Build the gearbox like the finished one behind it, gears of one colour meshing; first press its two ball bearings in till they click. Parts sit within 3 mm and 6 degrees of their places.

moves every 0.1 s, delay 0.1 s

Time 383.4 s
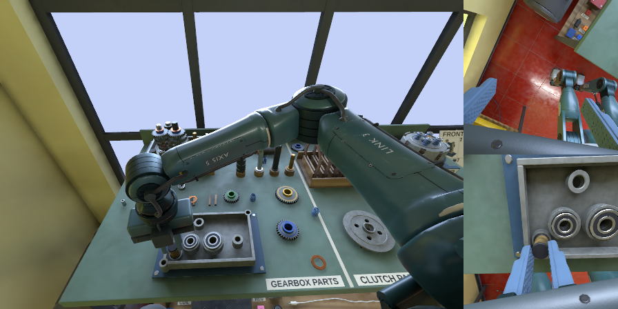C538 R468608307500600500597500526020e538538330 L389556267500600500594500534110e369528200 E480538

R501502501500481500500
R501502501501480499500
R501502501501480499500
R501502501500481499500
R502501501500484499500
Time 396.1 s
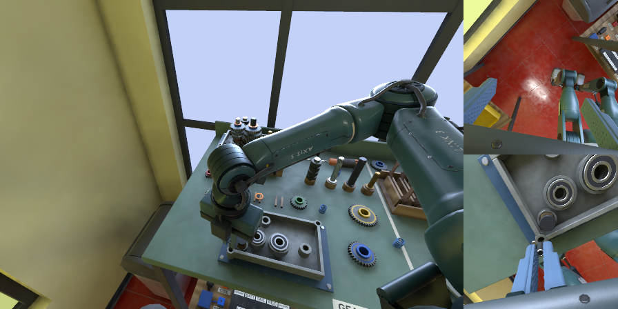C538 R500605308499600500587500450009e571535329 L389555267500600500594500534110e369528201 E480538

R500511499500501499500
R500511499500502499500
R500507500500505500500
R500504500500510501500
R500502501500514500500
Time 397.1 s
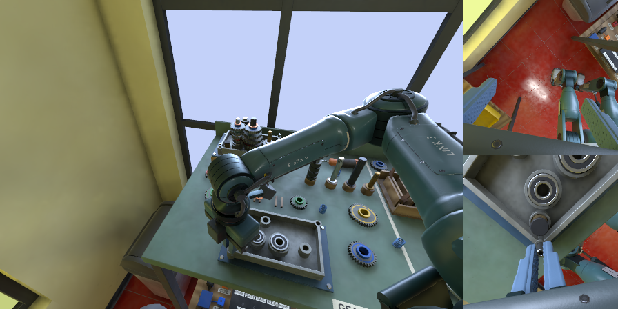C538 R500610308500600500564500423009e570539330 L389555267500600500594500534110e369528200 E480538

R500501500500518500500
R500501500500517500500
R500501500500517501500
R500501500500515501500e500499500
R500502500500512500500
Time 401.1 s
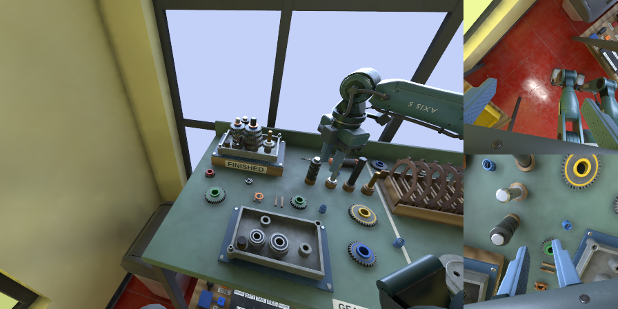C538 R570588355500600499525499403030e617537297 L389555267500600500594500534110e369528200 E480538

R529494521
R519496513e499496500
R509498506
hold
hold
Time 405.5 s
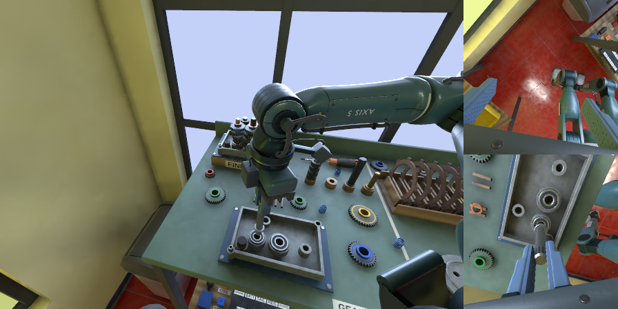C538 R516584315500600500526500403015e592528320 L389555267500600500594500534110e370528200 E480538

hold
hold
R499503500
R498507501
R499509501
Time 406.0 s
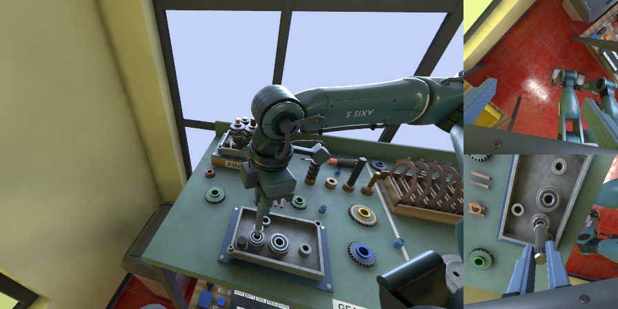C538 R516585315500600500526500403015e591528320 L389555267500600500594500534110e369528200 E480538

R500508501
R500508500
R500508500
R500509500
R500509500
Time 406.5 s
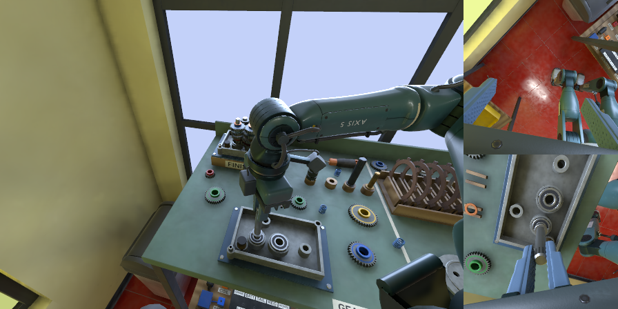C538 R516590316500600500526500403015e591530321 L389555267500600500594500534110e369528200 E480538

R500508500
R499507500
R499504500
hold
hold
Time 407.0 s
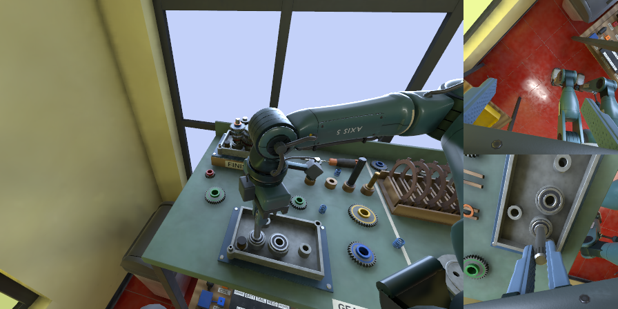C538 R516593316500600500526500403015e591532321 L389555267500600500594500534110e369528200 E480538

R500500500500500500500
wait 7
R500500500500500500510
hold
hold
hold
R498500499500500499500
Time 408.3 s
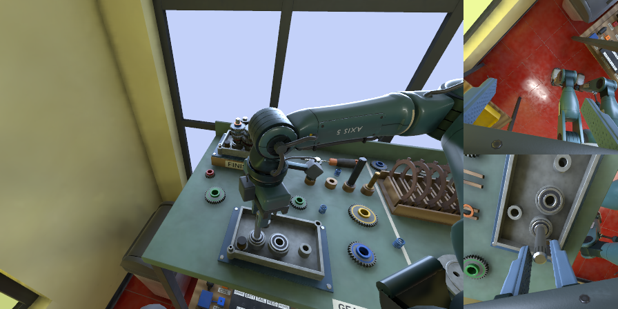C538 R516593316500600500526500403025e591532321 L389555267500600500594500534110e369528200 E480538

R490502497501500497500
R482506495502500494475
R483515494503500490500
R489524494503500489500
R496529496502500492500
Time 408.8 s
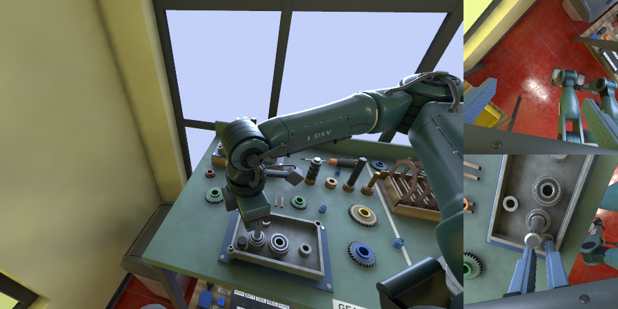C538 R510598313511599503526500403009e579532327 L389555267500600500594500534110e370528200 E480538

R499527498
R500520500
R500514500500500500500
R500510500
R500508500
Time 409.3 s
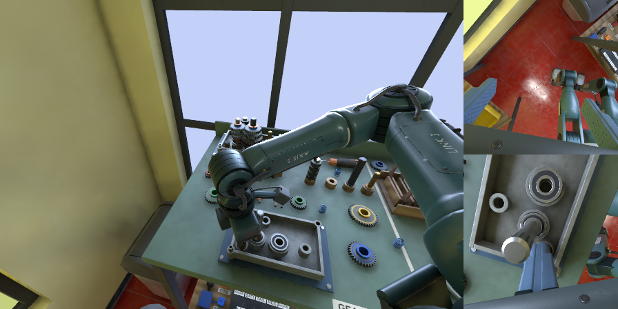C538 R509609313517599504526500403000e571537330 L389555267500600500594500534110e369528200 E480538

R500507500
hold
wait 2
R499498499499500505500
R497489501497500509537
R493481509497499511500
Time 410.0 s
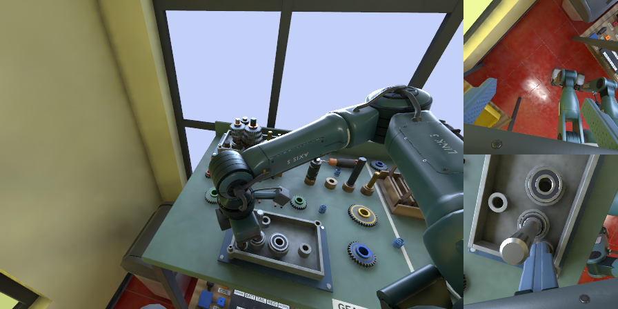C538 R509609312514599504526500403000e572538329 L389555267500600500594500534110e370528200 E480538

R489479519497498511500e518490494
R484488534498496507500
R480499546499494503500
R478506551500494500500
R478506553500494500500
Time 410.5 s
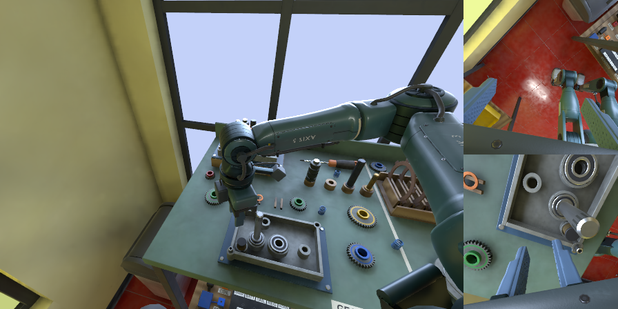C538 R502604326500600500531500405035e577537328 L389556267500600500594500534110e369529200 E480538

R479506553500494500500
R479506553501494500500
R478506553501494500500
R477505553501494501500
R478505553501494501500
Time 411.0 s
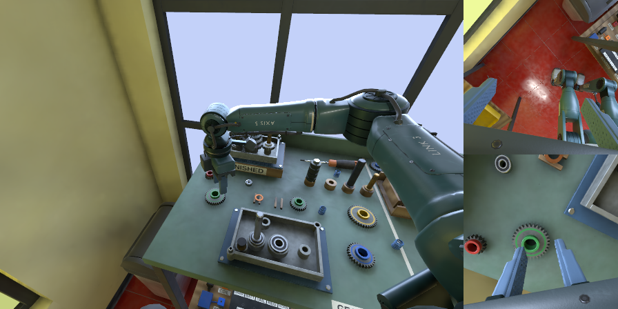C538 R491607354501600500541499409037e562540331 L389556267500600500594500534110e369529200 E480538

R479505551501494500500
R482505542500495500500
R487504530500496500500
R493502516501498500500
hold
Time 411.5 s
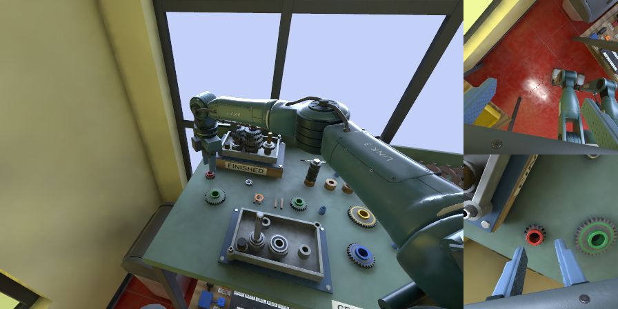C538 R482610377500600499549499413037e540544331 L389556267500600500594500534110e370529200 E480538

hold
hold
R501507500
R502515499
R502518499
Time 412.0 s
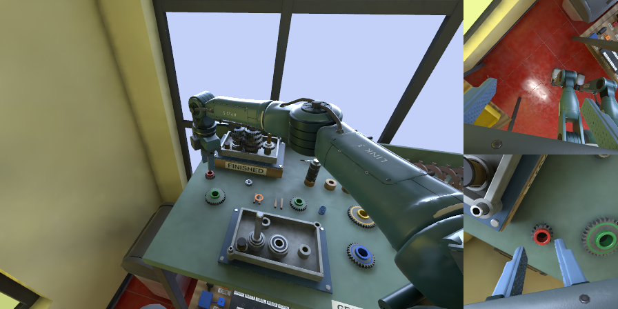C538 R482611378500600500550500413037e539545330 L389556267500600500594500534110e369529200 E480538

R501516500
R500513500
R500509500
R499504500
hold
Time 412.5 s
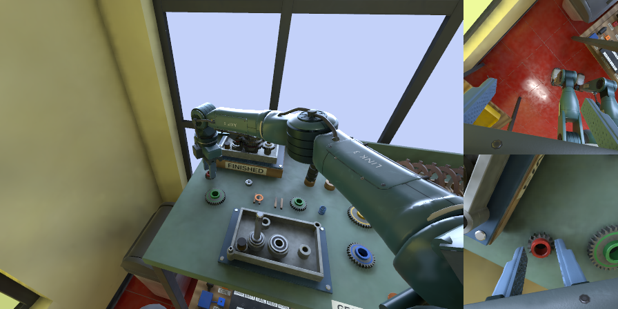C538 R482619378500600500550500413037e538549330 L389556267500600500594500534110e369529200 E480538

hold
R500500500500500500463
hold
hold
hold
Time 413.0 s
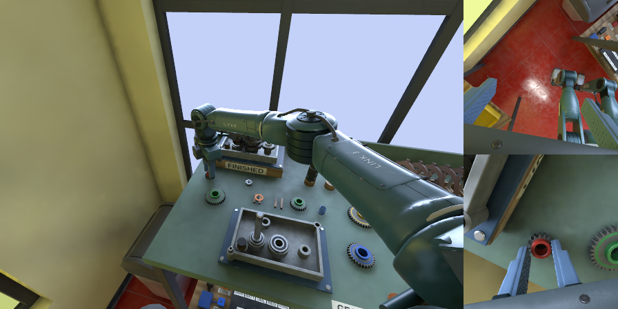C538 R482619378500600500550500413024e538549330 L389556267500600500594500534110e369529200 E480538

hold
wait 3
R500487500
R501473498
R502459491500501500500
R503453481500503500500
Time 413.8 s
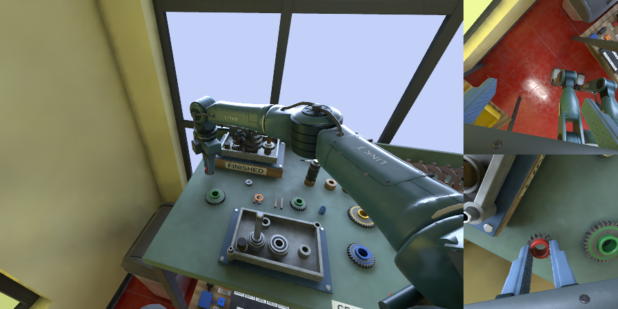C538 R482612377500600500550500413023e539546330 L389556267500600500594500534110e369529200 E480538

R503454470500505500500
R505459462500506500500
R505462459499507500500
R505463460499507500500
R504470467499505499500
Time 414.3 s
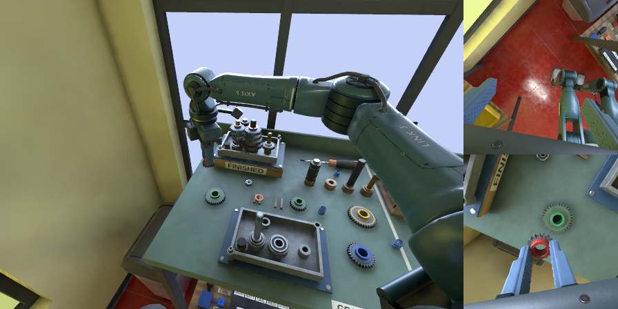C538 R484589360500600501541501409023e553534332 L389556267500600500594500534110e369529200 E480538

R503479476499504499500
R502490488
R501497496500501500500
hold
R499500500
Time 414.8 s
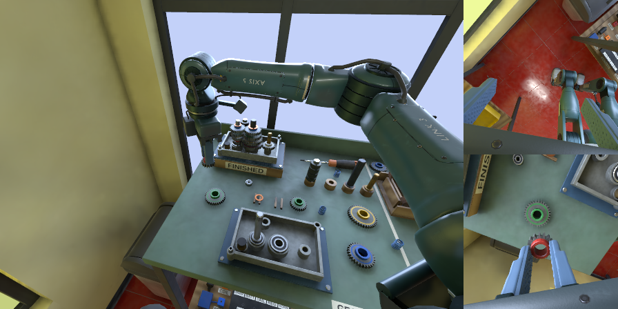C538 R485581352500600500536500407023e557529331 L389556267500600500594500534110e369529200 E480538

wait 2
B499499501
B495495504
B490489508
B485484513
B480479517
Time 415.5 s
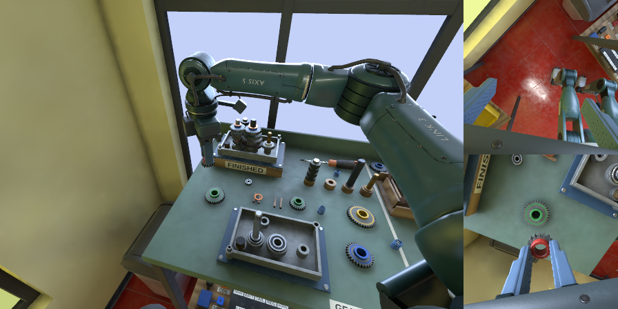C538 R485581352501600500536500407023e558529331 L389557267500600500594500534110e370529200 E480538

B476474521
B473469524
B470466526
B468464528
B466463530
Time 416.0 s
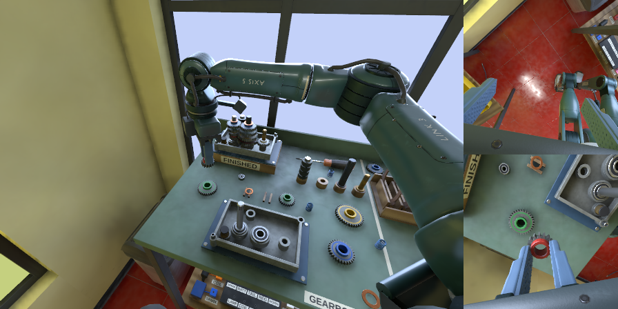C538 R485581352500600500536500407023e557529331 L389556267500600500594500534110e369529200 E480538

B466462530
B466462530
B467463529
B468465527
B471468525
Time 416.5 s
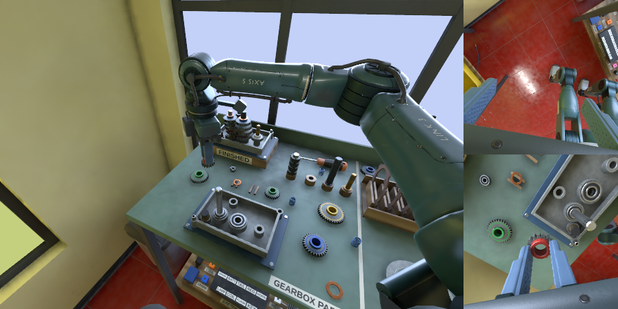C538 R485581352500600500536500407023e557529331 L389556267500600500594500534110e369529200 E480538

B475472522
B479476519
B482481515
B487486511
B492492507
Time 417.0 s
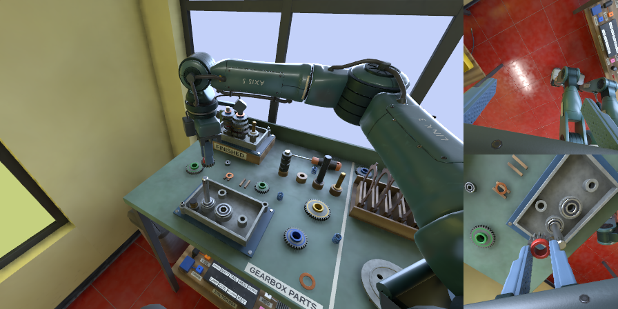C538 R485581352500600500536500407023e557529331 L389556267500600500594500534110e369529200 E480538

hold
hold
hold
hold
hold
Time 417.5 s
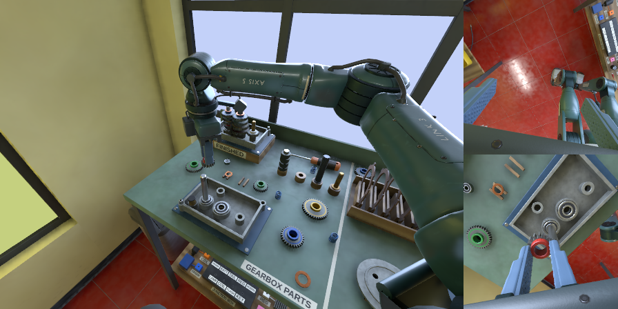C538 R485581352500600500536500407023e557529331 L389557267500600500594500534110e370529200 E480538

R496501492
R492503484
R492505483
R495506489
R498508495
